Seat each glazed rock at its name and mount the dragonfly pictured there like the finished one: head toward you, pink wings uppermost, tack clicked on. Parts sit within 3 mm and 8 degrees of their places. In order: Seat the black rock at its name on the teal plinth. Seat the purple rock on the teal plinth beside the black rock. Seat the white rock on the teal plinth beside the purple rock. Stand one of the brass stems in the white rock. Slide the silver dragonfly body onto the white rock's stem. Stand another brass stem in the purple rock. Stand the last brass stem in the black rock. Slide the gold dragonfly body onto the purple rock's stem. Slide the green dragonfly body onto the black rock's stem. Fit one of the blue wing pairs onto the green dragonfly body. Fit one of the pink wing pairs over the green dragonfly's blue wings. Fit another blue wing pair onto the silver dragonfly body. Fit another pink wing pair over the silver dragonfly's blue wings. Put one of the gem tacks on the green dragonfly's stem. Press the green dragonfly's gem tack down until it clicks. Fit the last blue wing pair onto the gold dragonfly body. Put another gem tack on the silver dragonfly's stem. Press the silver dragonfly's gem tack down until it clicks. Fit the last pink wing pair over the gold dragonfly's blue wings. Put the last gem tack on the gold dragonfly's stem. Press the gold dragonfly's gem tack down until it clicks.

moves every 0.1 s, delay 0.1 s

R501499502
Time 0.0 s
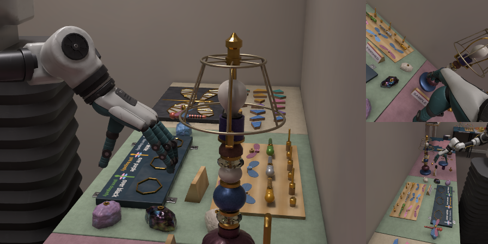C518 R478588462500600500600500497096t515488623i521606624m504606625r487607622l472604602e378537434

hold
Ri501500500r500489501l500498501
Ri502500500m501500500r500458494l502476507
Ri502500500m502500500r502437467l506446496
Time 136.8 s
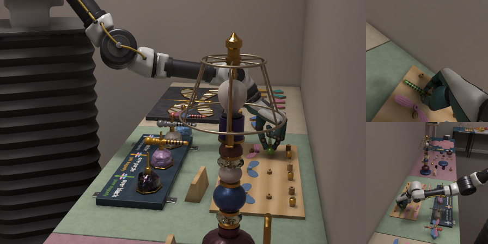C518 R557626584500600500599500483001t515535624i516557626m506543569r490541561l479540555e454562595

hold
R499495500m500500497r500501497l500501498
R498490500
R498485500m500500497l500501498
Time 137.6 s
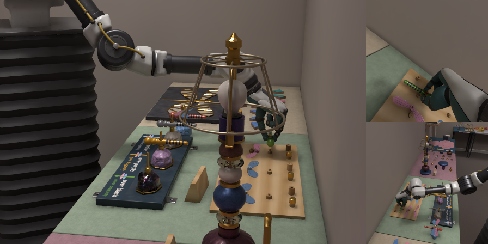C518 R557617584500600500599500483001t515535624i516557626m506545563r490542556l478541551e452562591

R499490501
hold
hold
B500500499
B498498492
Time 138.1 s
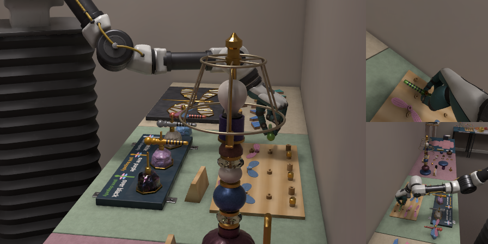C518 R557615584500600500599500483001t515535624i516557626m506545563r490542556l478541551e452562591

B496495480
B493492465
B490489452
B487486442
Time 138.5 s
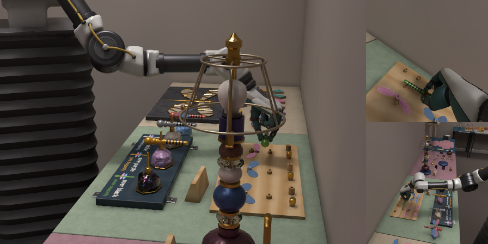C518 R548615563500600500596500474001t515535624i516557626m506545563r490542556l478541551e444562580

B485485435
B484484429
B484484427
B485484430
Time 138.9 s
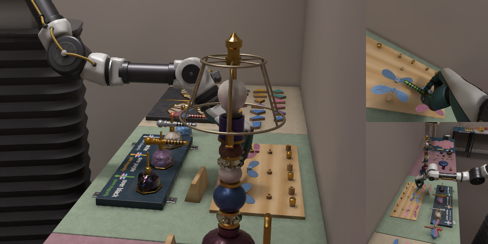C518 R524615528500600500590500456001t515535624i516557626m506545563r490542556l478541551e429562566

B486485435
B488487444
B490489453
B493492466
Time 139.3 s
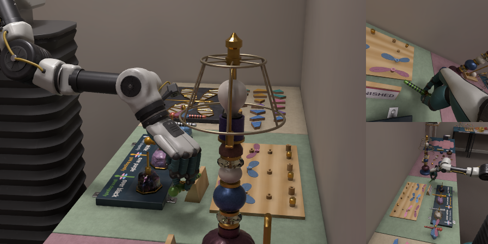C518 R495615496500600500580500440001t515535624i516557626m506545563r490542556l478541551e407562552

B496496480
hold
hold
hold
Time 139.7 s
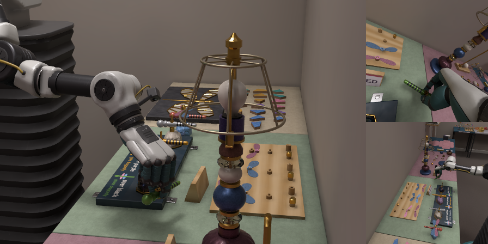C518 R486615489500600500577500436001t515535624i516557626m506545563r490542556l478541551e399562548

hold
hold
hold
hold
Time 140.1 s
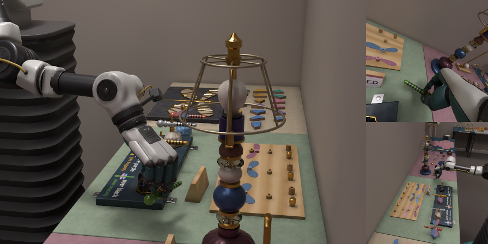C518 R486615489500600500577500436001t515535624i516557626m506545563r490542556l478541551e399562548

hold
hold
R499494504500502500500
R497489507500505500500
R496487511500509500500
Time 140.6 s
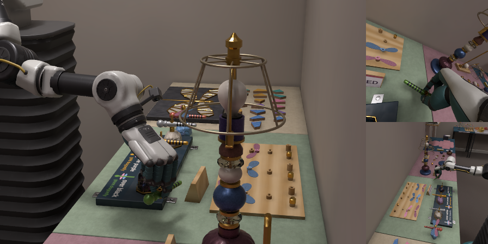C518 R486614490500600500576500435001t515535624i516557626m506545563r490542556l478541551e398562548

R496487515500512500500
R496487519500515500500
R495487521500517500500
R494487522500518500500
